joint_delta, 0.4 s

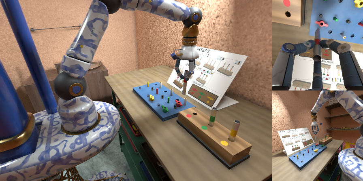R joints -19 31 -36 85 19 70 -90, 556 -48 191, 0 1 -100, 33 94 1, 11, tips 0 -14 145, 12 6 145, -11 6 145. Torso joints 527. Base. Camera 102 -544 456, 33 83 -45, 92 -40 -6

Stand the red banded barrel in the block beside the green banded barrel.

R597480494518488498396489t500512494i485491491m516491491 B500500500
